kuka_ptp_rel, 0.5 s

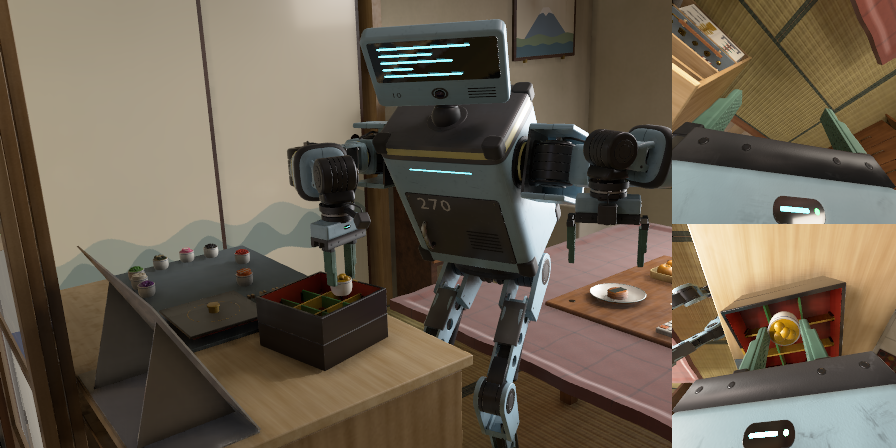R joints 126 0 -86 55 -89 97 -29, 608 5 161, -1 -1 -100, 99 -11 -1, 43. L joints 140 92 -90 125 -81 105 -132, 355 445 188, 0 0 -100, -25 97 0, 110. Torso joints 336. Base. Camera 1615 773 613, -77 -59 -26, -59 80 -6

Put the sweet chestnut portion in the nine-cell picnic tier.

R: PTP_REL {A1 -1.67, A2 0.33, A3 -0.74, A4 0.99, A5 -0.86, A6 -1.58, A7 0.52}
R: GRIP(39.1)
